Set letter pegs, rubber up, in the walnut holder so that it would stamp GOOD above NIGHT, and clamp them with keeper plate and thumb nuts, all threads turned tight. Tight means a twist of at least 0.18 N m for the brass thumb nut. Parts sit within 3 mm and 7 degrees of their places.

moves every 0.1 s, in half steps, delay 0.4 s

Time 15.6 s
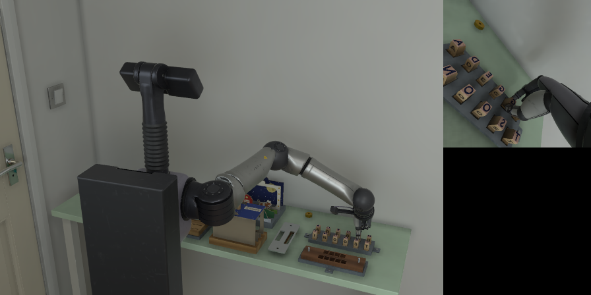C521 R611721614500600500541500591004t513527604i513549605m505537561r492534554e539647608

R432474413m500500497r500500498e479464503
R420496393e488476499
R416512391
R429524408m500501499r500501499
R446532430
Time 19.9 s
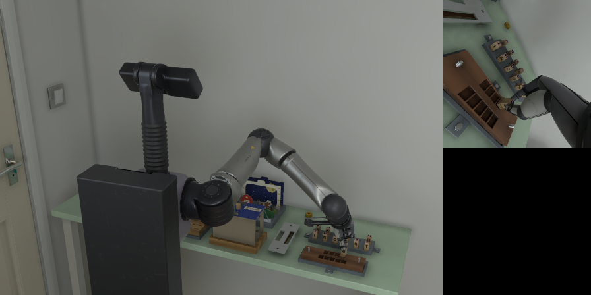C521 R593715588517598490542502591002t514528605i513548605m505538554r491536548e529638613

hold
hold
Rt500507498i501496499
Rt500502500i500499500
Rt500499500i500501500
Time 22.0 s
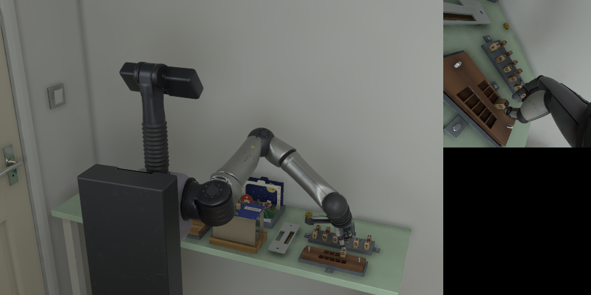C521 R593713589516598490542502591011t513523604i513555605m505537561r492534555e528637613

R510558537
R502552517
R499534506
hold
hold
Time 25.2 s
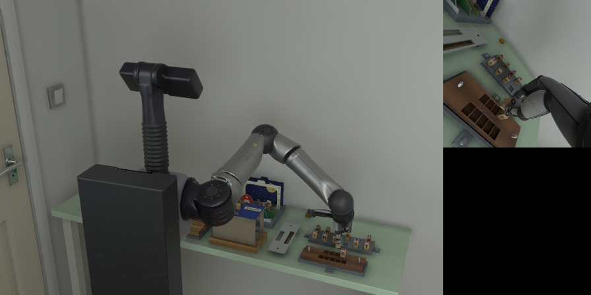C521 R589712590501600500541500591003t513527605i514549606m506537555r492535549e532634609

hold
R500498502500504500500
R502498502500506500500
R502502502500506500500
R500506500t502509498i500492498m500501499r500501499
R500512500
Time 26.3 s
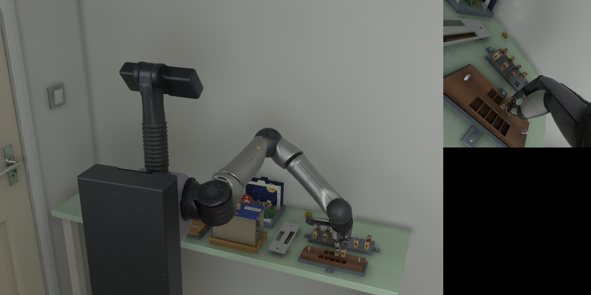C521 R589717589500600500544500590003t513527605i513550606m506537554r492536548e533636609

Rt501504499i501495499
Rt501500500i500499500
Rt500498500i500501500
Rt500497500i500503500
Rt500497500i500504500
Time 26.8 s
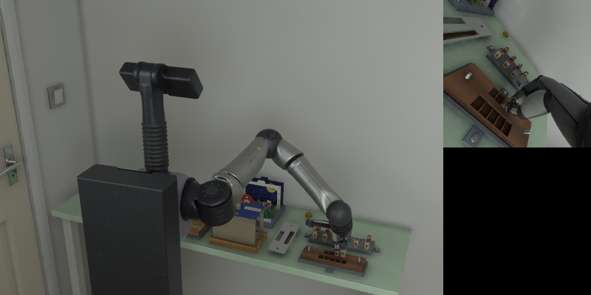C521 R589718589500600500544500590004t513527605i513549606m506538554r492536548e534637609

Rt500495499i499507499m500500502r500499502
Rt499498500i499505499m500498503r500499504
Rt499500500i499502499m500499503r500498505
Rr500499505
Ri500499500m500500502
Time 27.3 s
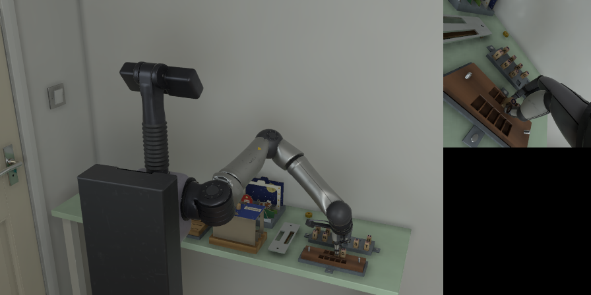C521 R589718589500600500544500590009t513524605i513553606m506538554r492536548e534637609

R498488500r500500502
R498472500m500500502
R498464500m500500502r500500501
R498466502
R500476510m500500502
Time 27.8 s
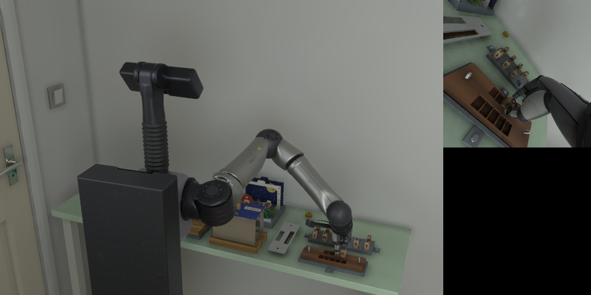C521 R589718589500600500544500590011t513523605i512556605m506536558r492534554e534637609

R502486529
R505494559500498500500m499500502
R510496592500496500500
R510498607500496500500m500501501
R509498605500496500500m500501501
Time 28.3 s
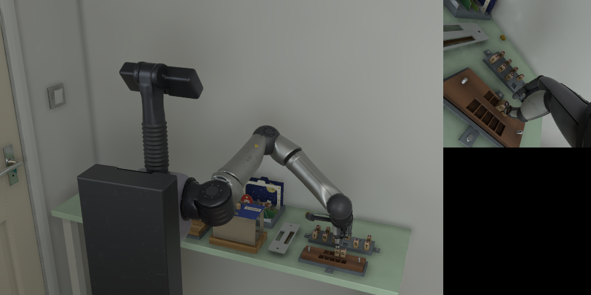C521 R589713589500600500544500590011t513523605i512556605m506536560r492534555e532634609

R506508579
R504526546e495524513
R501538521e506530508
R499544506e511530505
R498536502e512522501
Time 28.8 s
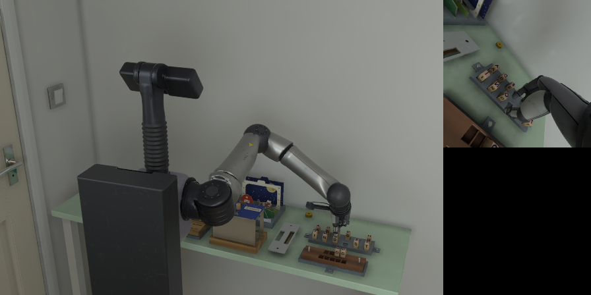C521 R591713608500600500542501591011t513523605i512556605m505536562r492534555e526635614

Re508514500
hold
hold
hold
Rt500505500i501495500
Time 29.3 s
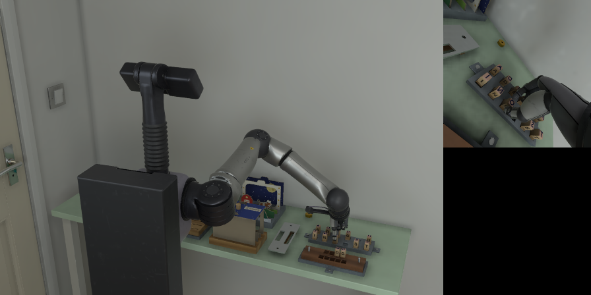C521 R592720612500600500541500591011t513523605i512556605m505537562r492534555e526639615

Rt500506500i501494500
Rt500506500i501494500
Rt500506500i500494500
Rt500504499i500496499
Rt501508497i501492497m500500498r500500498
R498496500m500500497
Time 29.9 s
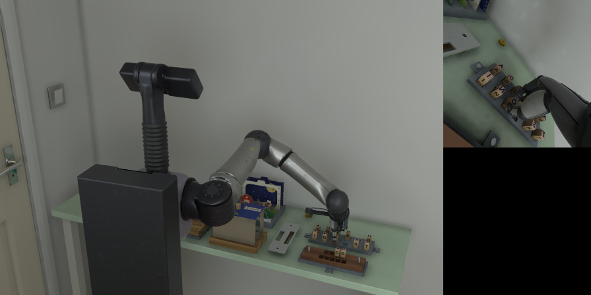C521 R592721612500600500541500591006t513526605i513552606m505537562r492534555e526640615

R498480498t501511497i502491497r500500497
R495460493m500500497
R488444473r500500498
R479440448
R470460415t501509497m500500497r500500498
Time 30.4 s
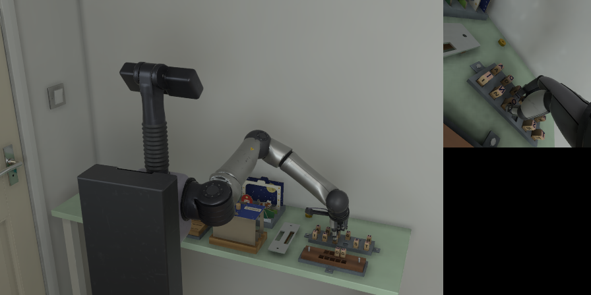C521 R592720612500600500541500591003t513528605i513550605m505537560r492534554e526640615

R464488397
R465516404
R472528424500498500500m500500498r500501498e537514484
R482524455
hold
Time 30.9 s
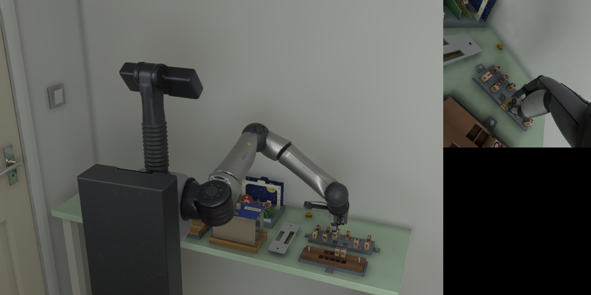C521 R589711605500600500541500591003t513529605i514550606m505537557r492534551e524634614

hold
hold
hold
R500502500502504500500
hold
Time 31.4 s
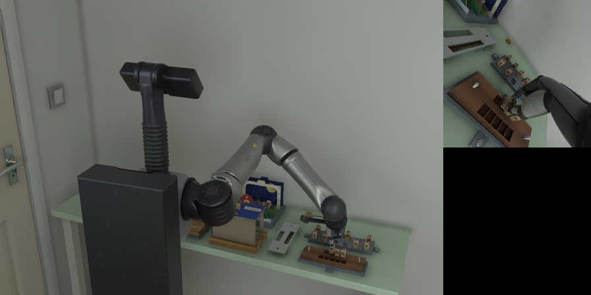C521 R584715591500600500541500591003t513528605i514550606m505537554r492535549e530635611

R500506500504504499500
R500508500
R498512500
R498514500500502500500
hold
R498506502
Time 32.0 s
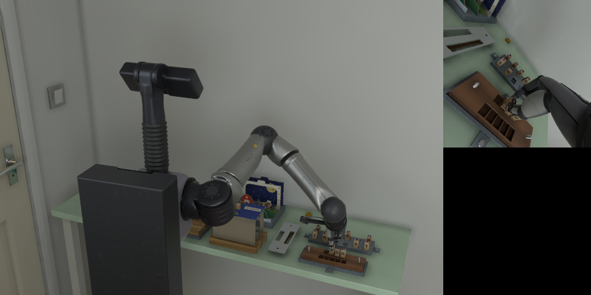C521 R584716591500600501542499591003t513528605i514550606m505537554r492535549e530635611

hold
hold
hold
Rt501505499i500495499
Rt501500500i500500501
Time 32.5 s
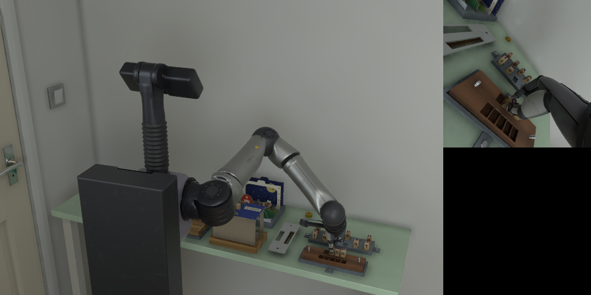C521 R584718591500600502543498590003t513528605i514550606m505537554r492535549e531636610

Rt500498500i500501500
Rt500497500i500503500
Rt500496500i500504499
Rt500496500m500500502r500500502
Rr500499504
Rt500499500i499501500m500499506r500499505
R498488500m500500505r500499504
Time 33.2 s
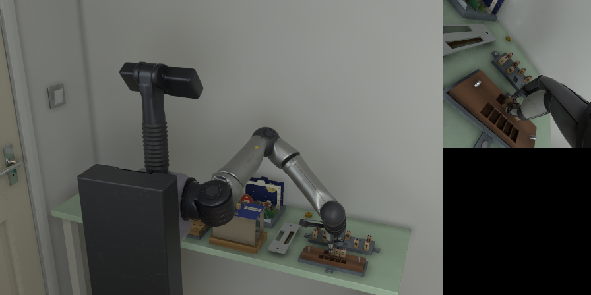C521 R584719591500600502543498590007t513526605i514553606m505537554r492535549e531636610

R498474500r500500503
R498460500m500500502
R498456500m500500502
R500464510
R502478529500498500500
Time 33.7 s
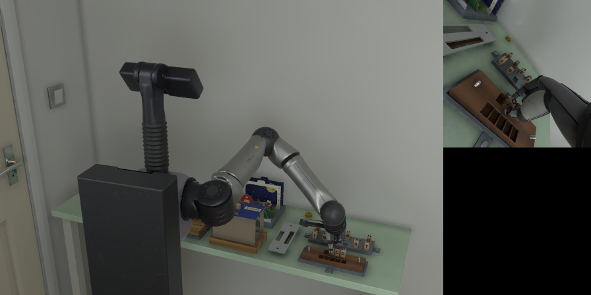C521 R584718591500600502543498590011t513523605i513556606m505536560r492534554e531636611

R505490559
R508496590498498500500
R509496613498498500500
R510498627e450516532
R509500623498498500500
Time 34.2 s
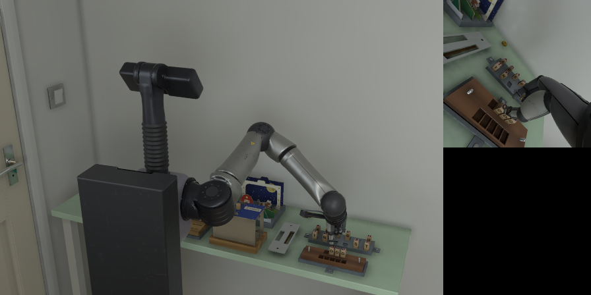C521 R585711593500600502543498590011t513523605i513556606m505537562r492534555e528632611

R508504609
R506516581500498500500
R503536548
R501548523
R498548508
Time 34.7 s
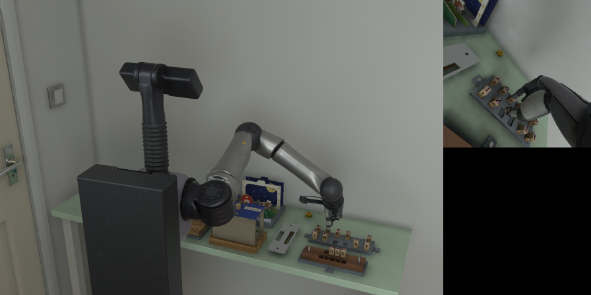C521 R587711616500600500542500591011t513523605i513556606m505537562r492534555e519634616

R498534502
R496518499
hold
hold
hold
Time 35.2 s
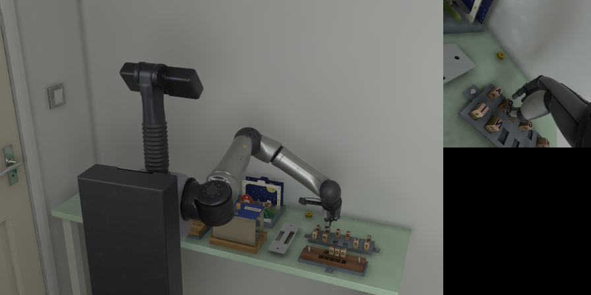C521 R588719625500600500541500591011t513523605i513556606m505537562r492534555e519639619

Rt500506500i500495500
Ri500494500
Rt500506500i500493500
Rt500506500i501493500
Rt500505498i501495498
Rt501509497i502492497m500500498r500500498
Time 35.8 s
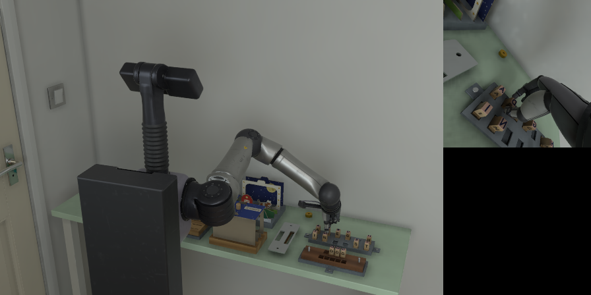C521 R588721625500600500541500591010t513524605i513555606m505537562r492534555e519640619

R498496500m500500497
R498478500t501510497i501490497r500500497
R499458496m500500497
R494442482
R489438458m500500497r500500498
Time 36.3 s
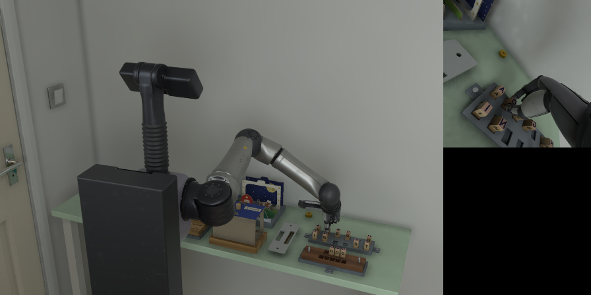C521 R588721625500600500541500591003t512528605i513550606m505537562r492534555e519640619

R480454426e498470489
R473474393e513478487
R468498372m500500498r500501498
R467512367
R471524387
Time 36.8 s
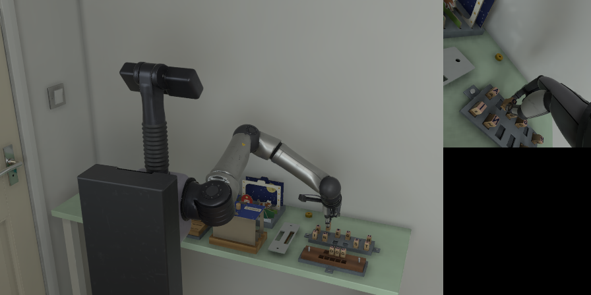C521 R587713622500600500541500591003t513528605i513550606m505537557r492534552e517635618

R476530417
R485524451
hold
hold
hold
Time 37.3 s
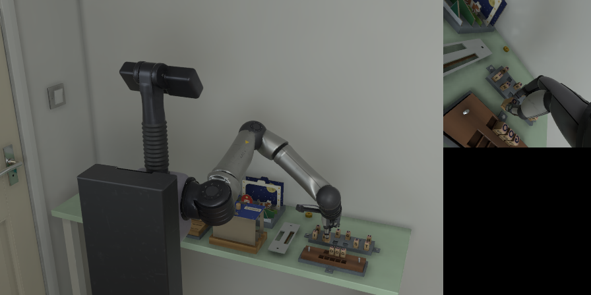C521 R582712599500600501541499591003t513528605i513550606m506537555r492535549e523632614

R498500500
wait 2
R500500500
R500500500502502498500
R500504500
R498506500
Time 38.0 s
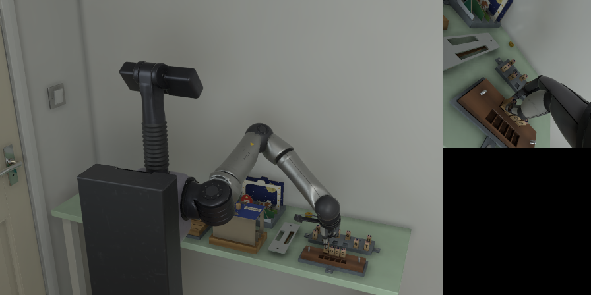C521 R580716593500600500541500591003t513528605i513550606m506537555r492535549e527634612

R498512500
R498514500
R498512500
hold
hold
hold
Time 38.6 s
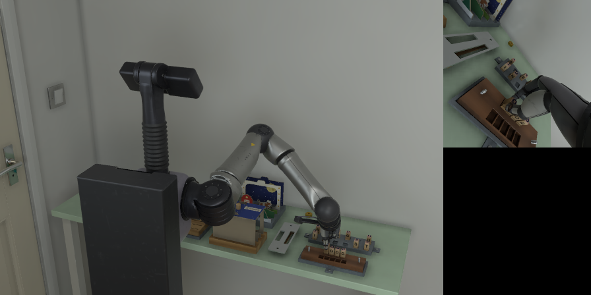C521 R580717593500600501542499591003t513528605i513550606m506537555r492535549e528634612

Rt501505499i501495499
Rt501500500i500499500
Rt500498500i500501500
Rt500497500i500503500
Rt500496500i500504500
